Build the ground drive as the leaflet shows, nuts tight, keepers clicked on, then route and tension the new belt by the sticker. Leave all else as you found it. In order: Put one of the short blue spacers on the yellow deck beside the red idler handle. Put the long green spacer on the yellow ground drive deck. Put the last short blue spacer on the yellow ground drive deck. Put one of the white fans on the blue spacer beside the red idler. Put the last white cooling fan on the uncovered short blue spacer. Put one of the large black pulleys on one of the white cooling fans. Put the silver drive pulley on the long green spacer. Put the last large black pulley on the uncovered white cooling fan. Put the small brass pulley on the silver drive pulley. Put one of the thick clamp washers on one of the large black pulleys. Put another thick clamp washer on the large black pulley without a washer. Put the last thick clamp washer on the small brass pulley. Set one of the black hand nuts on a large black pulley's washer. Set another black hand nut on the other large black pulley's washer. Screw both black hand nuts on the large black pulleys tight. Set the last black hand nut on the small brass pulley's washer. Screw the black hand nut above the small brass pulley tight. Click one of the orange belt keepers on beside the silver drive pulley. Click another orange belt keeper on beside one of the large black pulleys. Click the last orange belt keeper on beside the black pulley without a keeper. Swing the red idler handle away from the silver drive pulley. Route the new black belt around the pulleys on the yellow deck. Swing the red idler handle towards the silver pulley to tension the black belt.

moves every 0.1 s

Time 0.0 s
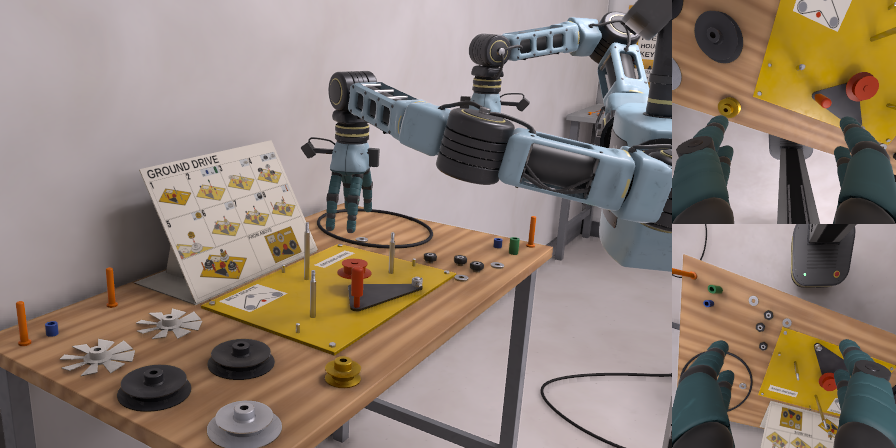C518 R580581628500600500471500404112t519434631i519566631m481566631r481434631e653520649 L505595556500600500528500596112t519566631i519434631m481434631r481566631e545550491

R501499499 L501499499
R501497499 L501497499
R501491499e498491500 L501491499e500492501
R501482499e498481500 L501482498e500483501
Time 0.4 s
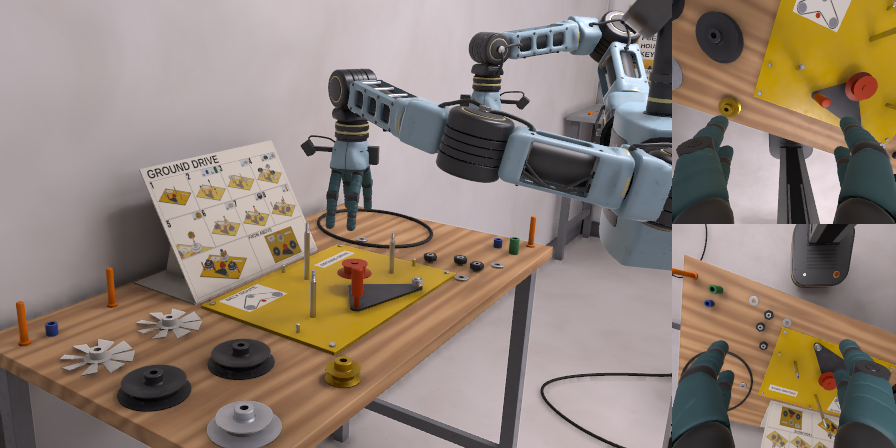C518 R580580628500600500471500404112t519434631i519566631m481566631r481434631e653520649 L505593556500600500528500596112t519566631i519434631m481434631r481566631e546549491

R501473498e498473499 L501473498e500474501
R502467498e499471498 L501467498e501471502
R501468498e499472499 L501469499e501472502
R501471499e498473499 L501471499e500474502
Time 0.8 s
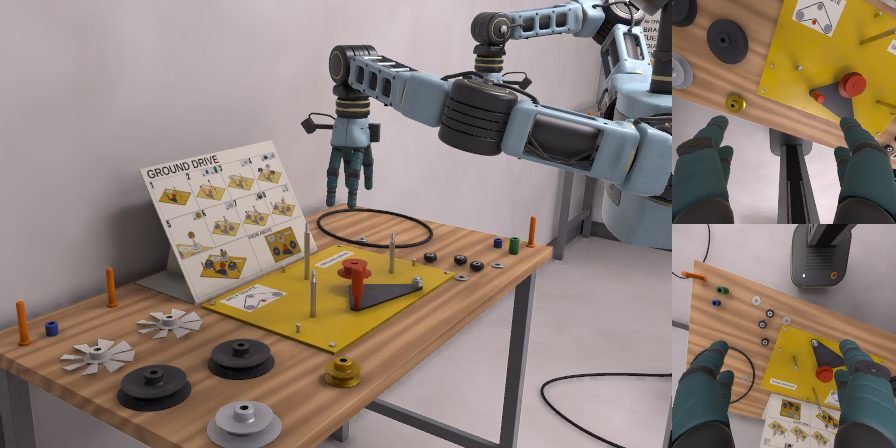C518 R580569628500600500472500404112t519434631i519566631m481566631r481434631e654511649 L505583556500600500528500596112t519566631i519434631m481434631r481566631e546540491

R500474499e498473500 L501474499e500475501
R501474499e498473500 L501474499e500475501
R501477499e498474501 L501477499e500476500
R501484499e498480501 L501484498e499482500
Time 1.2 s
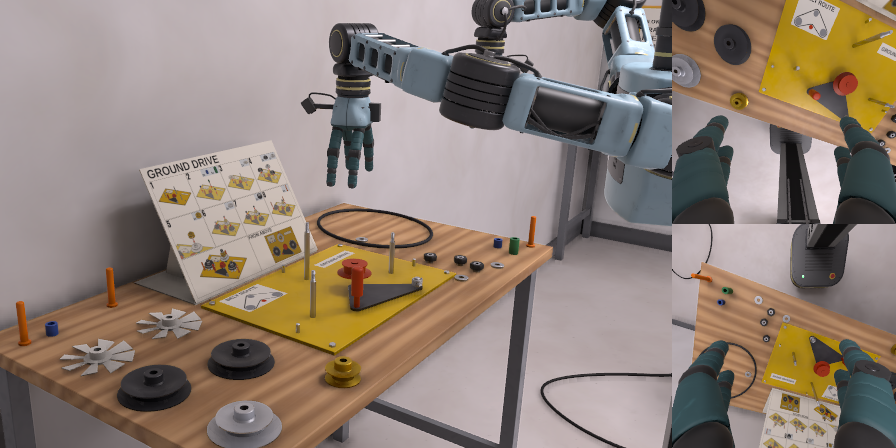C518 R580561628500600500472500404112t519434631i519566631m481566631r481434631e654502649 L505574556500600500528500596112t519566631i519434631m481434631r481566631e546531491

hold
hold
hold
L501499499
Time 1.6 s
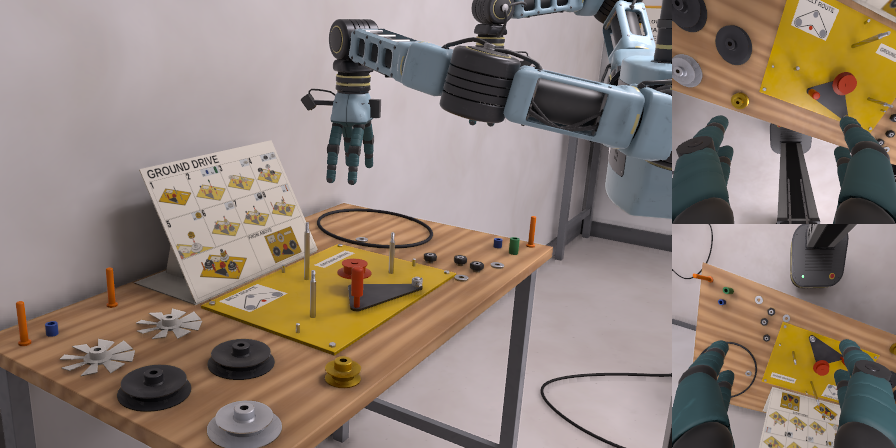C518 R579560628500600500471500404112t519434631i519566631m481566631r481434631e653499649 L505573556500600500528500596112t519566631i519434631m481434631r481566631e545529491

R502499498499500500500
R502500495496499501500e501501501
R501502490490497503500e504505503
R498503483481494506500e508509506
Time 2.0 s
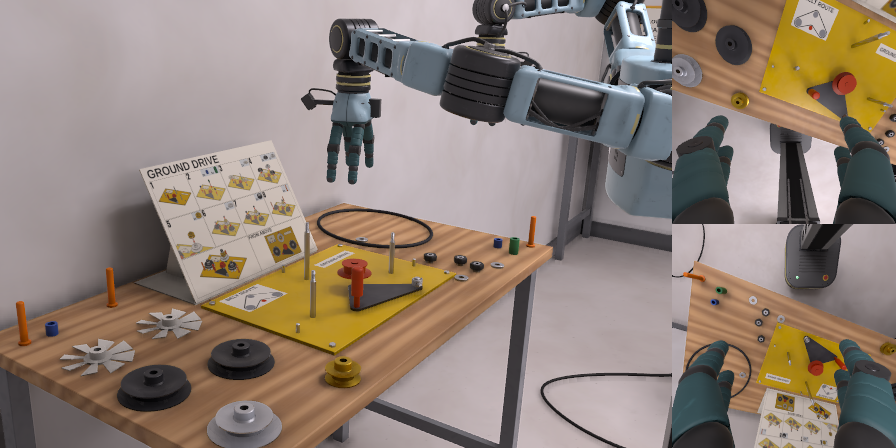C518 R579561626498600493474492404112t519434631i519566631m481566631r481434631e654500649 L505573556500600500528500596112t519566631i519434631m481434631r481566631e545529491

R495501475472493510500e512515509
R490497469464492515500e515521512
R484489465458492522500e517528514
R476479465453494529500e517535516
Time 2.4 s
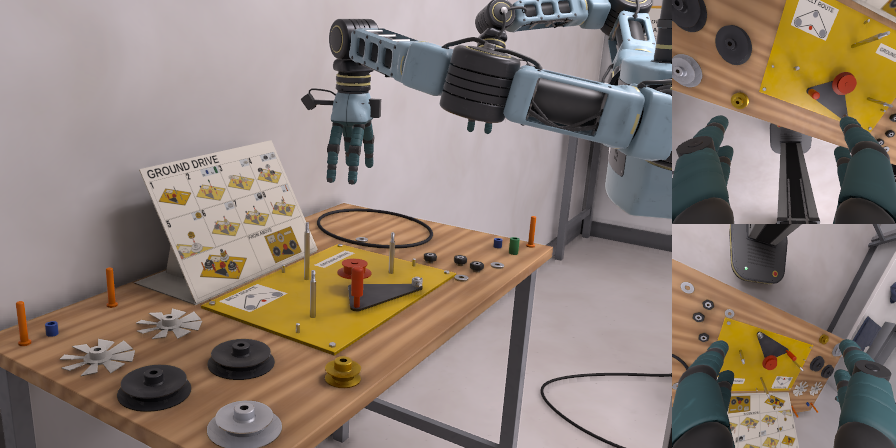C518 R575559615482586451489449415112t519434631i519566631m481566631r481434631e660506653 L505573556500600500528500596112t519566631i519434631m481434631r481566631e545529491

R467467469450499537500e516541517
R459458480450506542500e513548518
R451455495451515544500e507554518
R444461512454525540500e499558517
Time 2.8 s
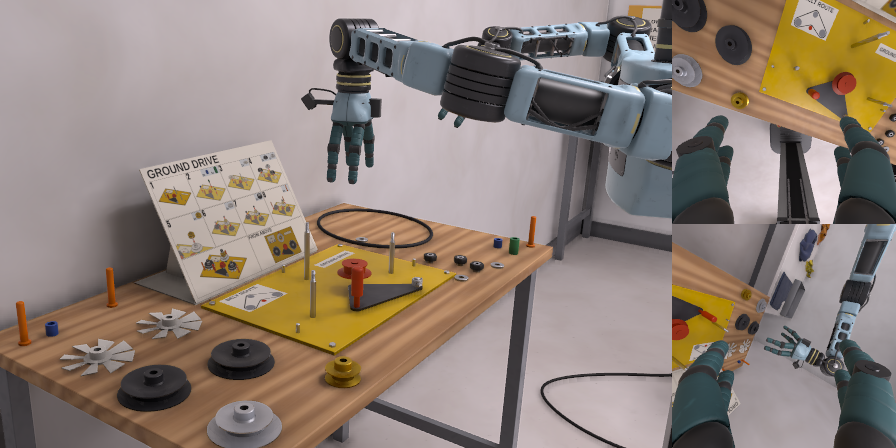C518 R560544609448529420520413456112t519434631i519566631m481566631r481434631e665521659 L505573556500600500528500596112t519566631i519434631m481434631r481566631e545529491

R439479525460534531500e491561515
R436507528467538517500
R438542517477537500500
R444575496489530482500e461550506
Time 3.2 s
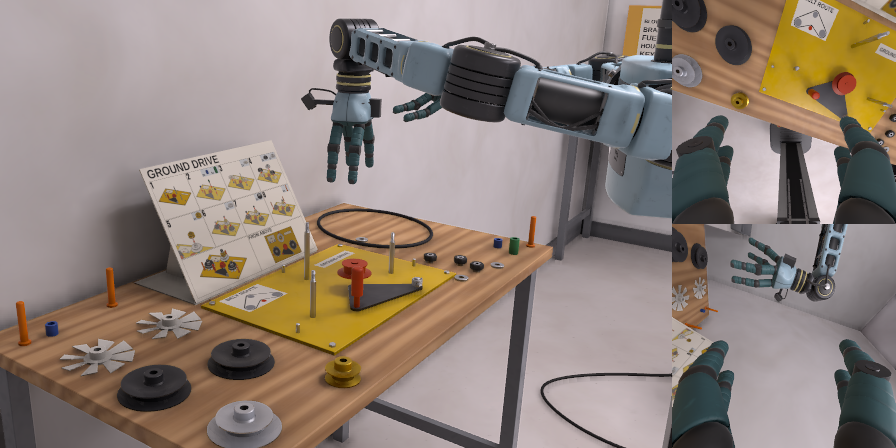C518 R537547618417490446524405480112t519434631i519566631m481566631r481434631e659541663 L505573556500600500528500596112t519566631i519434631m481434631r481566631e545529491

R458599472502519467500e455537501
R478603456514507458500e452521500
R500593457523497454500e456505499
R517572473527493455500e464491499
